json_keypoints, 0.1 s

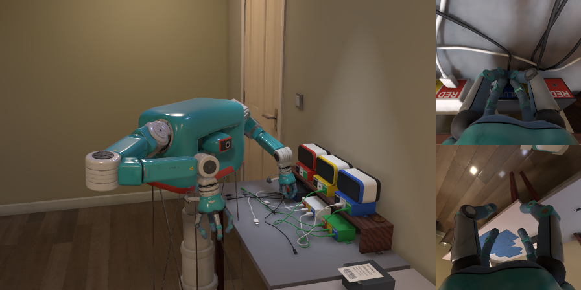R 347 -333 215, 16 2 -99, 62 78 12, 55, tips 0 -34 123, 34 0 123, 0 34 123, -34 0 123. L 205 458 27, 12 13 -98, -99 -5 -12, 4, tips 0 7 120, 6 0 121, 0 -11 123, -12 0 123. Base. Camera 1029 -1261 816, -56 78 -27, 81 58 -1
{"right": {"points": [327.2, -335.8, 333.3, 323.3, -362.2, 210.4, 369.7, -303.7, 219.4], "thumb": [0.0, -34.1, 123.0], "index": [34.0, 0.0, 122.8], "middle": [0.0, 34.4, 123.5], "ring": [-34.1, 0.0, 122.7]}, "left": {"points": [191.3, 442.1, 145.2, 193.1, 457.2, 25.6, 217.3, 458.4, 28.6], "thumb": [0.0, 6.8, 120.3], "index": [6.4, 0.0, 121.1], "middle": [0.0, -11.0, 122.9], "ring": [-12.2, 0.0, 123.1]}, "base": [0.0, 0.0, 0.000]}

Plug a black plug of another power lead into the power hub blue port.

{"right": {"points": [328.1, -334.8, 333.3, 324.1, -361.3, 210.4, 370.6, -302.9, 219.3], "thumb": [0.0, -35.0, 122.9], "index": [33.7, 0.0, 122.7], "middle": [0.0, 34.7, 123.4], "ring": [-34.4, 0.0, 122.7]}, "left": {"points": [199.4, 451.4, 147.4, 204.5, 467.7, 28.2, 224.3, 468.6, 30.9], "thumb": [0.0, -14.4, 104.0], "index": [-24.7, 0.0, 92.2], "middle": [0.0, 24.8, 90.9], "ring": [24.7, 0.0, 91.2]}}
